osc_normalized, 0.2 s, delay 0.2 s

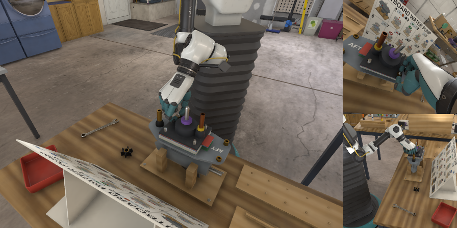R 443 -343 191, 0 0 -100, 60 -80 0, 7, tips 17 30 107, 19 60 108, 6 43 72, -9 40 64, -21 40 57. Base. Camera 890 -466 562, -77 18 -61, 22 98 1

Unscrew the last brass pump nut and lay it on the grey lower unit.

[0.002, 0.000, -0.005, 0.000, -0.003, -0.094, 1.00, 0.000, 0.000, 0.000, -0.002, 0.012, 0.001, 0.000, 0.000, 0.000, 0.000, 0.000, 0.000, 0.000, 0.000, 0.000, 0.000, 0.000, 0.000]
